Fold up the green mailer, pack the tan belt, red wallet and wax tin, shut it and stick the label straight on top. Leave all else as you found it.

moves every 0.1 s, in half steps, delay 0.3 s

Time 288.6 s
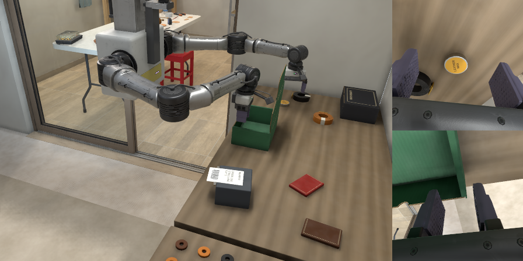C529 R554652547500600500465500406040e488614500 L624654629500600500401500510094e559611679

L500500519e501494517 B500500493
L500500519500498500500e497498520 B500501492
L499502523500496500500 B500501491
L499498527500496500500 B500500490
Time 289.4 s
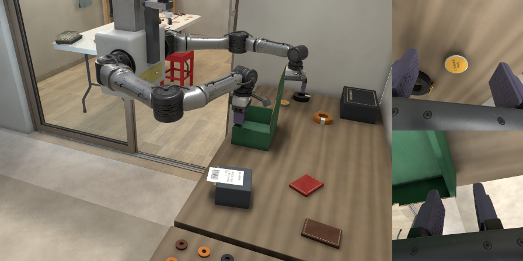C529 R551652543500600500461500408040e483614498 L624654630500600500401500510094e561610682

L499500540499494502500 B500501485
L498500542500494500500 B500500484
L498502544500494500500 B500500483
L497502546500492500500 B500501482
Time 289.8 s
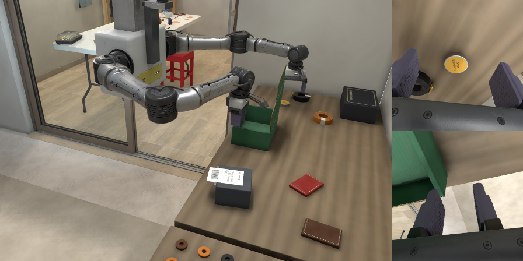C529 R548652538500600500458500409040e479614496 L624654630500600500400500510094e562611684

L498500548500492500500 B500501481
L499500552500492500500 B500501481
L499500552500492500500e490494547 B500501480
L496500554500492500500 B500501479
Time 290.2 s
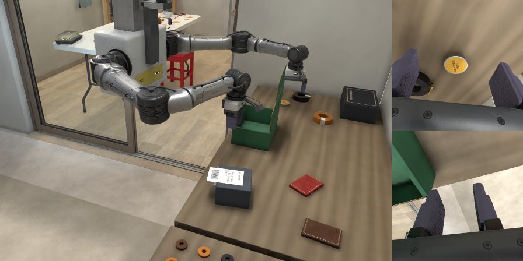C529 R543652533500600500453500412040e472614494 L624654630500600500400500510094e564611686

L498500556500492500500 B500500478
L498500556500492500500 B499500478
R500500500 L497500558500490500500 B499501478
L496500560500490500500 B500501477
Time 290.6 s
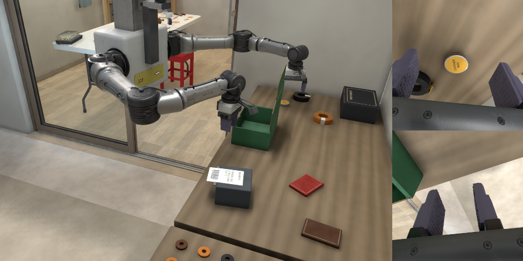C529 R538652527500600500448500415040e465614493 L624654630500600500400500510094e567611688

L500500563500490500500 B500501476
L498498561500490500500 B500501476
L495502564502490501500 B500501475
L496502566502490501500 B500501475
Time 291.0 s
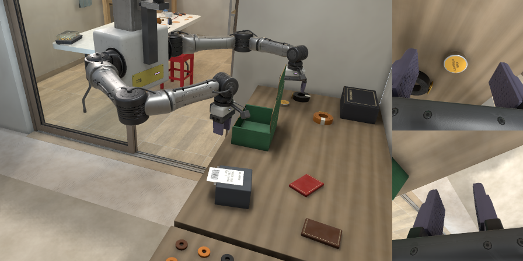C529 R531652521500600500442500418040e456614491 L624654630500600500400500510094e568611691

L499500565500490500500 B500501475
L499500565500490500500 B499501475
L496500566500490500500 B499501474
L494500568500490500500e482494553 B500501474
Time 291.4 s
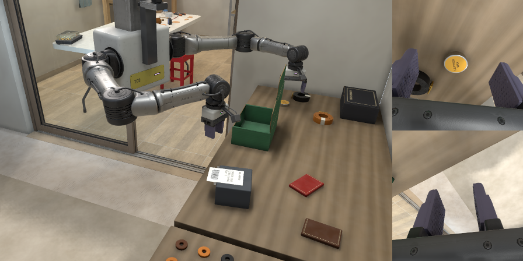C529 R523652514500600500437500423040e446614491 L624654630500600500400500510094e570612692

L498500567500490500500 B500501474
L501498566500490500500 B500501474
L498502567499490502500 B499501474
L496500566499488502500 B499501474
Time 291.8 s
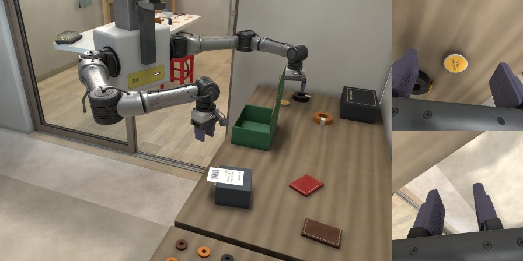C529 R514652508500600500431500428040e436614491 L623654631500600500400500510094e572612694

L494500568500488500500 B500501474
L499500565500490500500 B500501474
L500500563500490500500 B499501474
L497500564500490500500 B499501475
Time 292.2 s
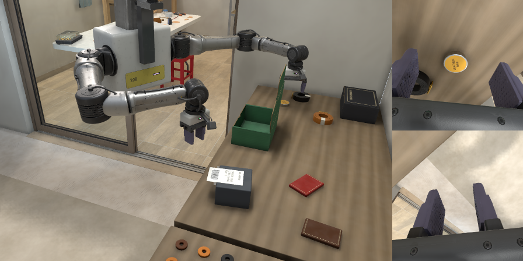C529 R505652503500600500426500433040e426613491 L623654631500600500400500509094e573611694

L496500566500490500500 B500501475
L499500565500490500500 B500501475
L501498559500490500500 B499500476
L496500560500490500500 B499500477
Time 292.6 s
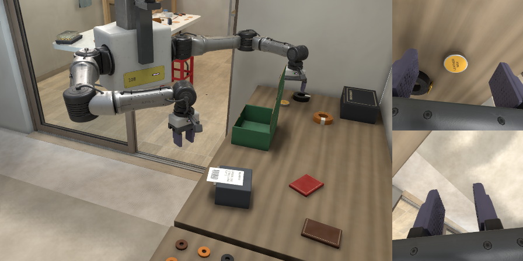C529 R496652499500600500421500439040e416613493 L623654631500600500400500509094e574611695

L494502561502492501500e478506541 B500501477
L499500559502492501500e478506539 B500501477
L503498554500492500500e478504539 B499501478
L498500554500490500500e480498540 B499501479
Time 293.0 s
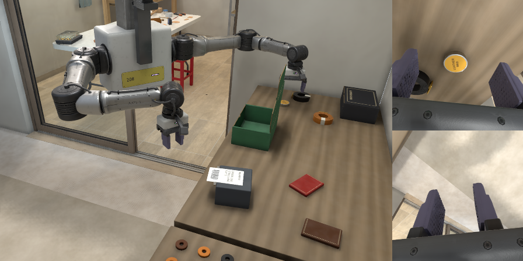C529 R486652495500600499417500445040e406613495 L623654631500600500400500509094e574611695

L496502556500490500500e480500540 B500501479
L497500552500492500500e481502538 B500500479
L499498546500494500500e482502534 B499500480
L499500546500492500500e483500532 B499501482
